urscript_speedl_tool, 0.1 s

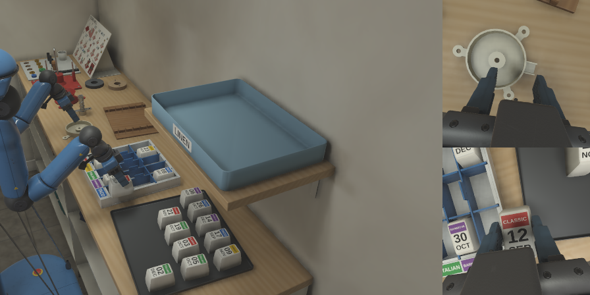R -311 1001 1320, 39 90 18, 42 0 -91, 46. L -634 1030 1824, 34 92 20, 51 0 -86, 55. Base. Camera 1141, 3 54 84, 100 -6 0

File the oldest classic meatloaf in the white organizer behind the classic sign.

speedl(in_tool([-0.002, -0.229, 0.004, -0.04, 0.09, -0.06]), a=5) # right
rq_move(137) # right
speedl(in_tool([0.000, 0.000, 0.000, 0.00, 0.00, 0.00]), a=5) # left
rq_move(106) # left
set_base([0.000, 0.000, 0.00])
